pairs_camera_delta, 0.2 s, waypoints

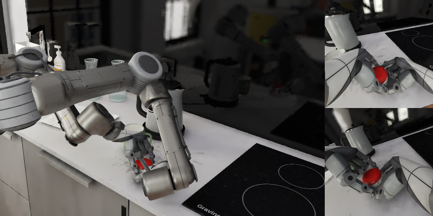R -56 215 1139, -57 27 77, 74 -22 63, 36, tips 13 15 134, 18 86 136, 7 48 68, -11 46 60. L -58 184 1129, 34 93 10, -58 29 -76, 39, tips 12 -13 134, 16 -89 136, 7 -47 80, -11 -44 71. Camera 661, 5 -92 -39

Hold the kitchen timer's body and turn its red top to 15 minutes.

R: position x=+1 y=+0 z=+0 rotation rx=-0.1 ry=-0.1 rz=-0.3 grip=-15 thumb thumb_x=+1 thumb_y=+29 thumb_z=-6 index index_x=+2 index_y=-29 index_z=-6 middle middle_x=+0 middle_y=-1 middle_z=+0 ring ring_x=+0 ring_y=-1 ring_z=+2 | L: position x=+0 y=+0 z=+0 rotation rx=-0.2 ry=+0.3 rz=+0.0 grip=-1 thumb thumb_x=+0 thumb_y=-2 thumb_z=+0 index index_x=+0 index_y=-1 index_z=+0 middle middle_x=+0 middle_y=+0 middle_z=-1 ring ring_x=+0 ring_y=+0 ring_z=+0
